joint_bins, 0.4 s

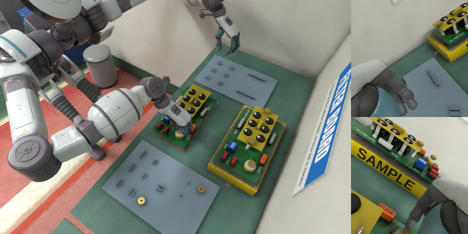R joints 126 34 -89 112 52 -84 81, 764 -1 868, 4 0 -100, 100 -1 4, 16, tips 20 33 153, 25 82 155, 9 56 87. L joints 148 81 -99 108 79 -67 30, 726 487 975, 1 -1 -100, -100 0 -1, 29, tips 22 -33 153, 34 -82 155, 9 -83 154. Torso joints 270. Base. Camera 1031 -477 1721, -31 50 -81, 84 54 2

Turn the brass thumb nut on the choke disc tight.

128 128 128 128 128 128 128 0 119 138 128 137 119 128 128 128 128 128 128 128 128 128 128 128 63 128 128 128 128 128 128 128 128 128 128 128 128 128
